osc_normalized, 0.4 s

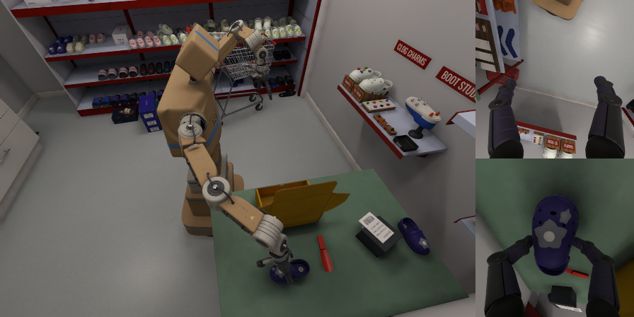R 407 -708 55, 30 -13 -95, -17 97 -19, 60, tips 0 -41 146, 0 35 147. L 381 241 220, 15 -8 -99, -41 90 -14, 126, tips 0 75 146, 0 -74 147. Base. Camera 242 -916 961, -2 65 -76, 100 1 -2

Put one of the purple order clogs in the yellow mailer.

[0.272, 0.102, 0.488, 0.283, -0.285, -0.342, 0.29, 0.000, 0.007, 0.000, 0.000, 0.000, 0.000, 0.001, 0.000, 0.000, 0.000, 0.000, 0.000, -1.00, 0.000, 0.000, 0.000, 0.000, 0.000, 0.000, 0.000, 0.000, 0.000]
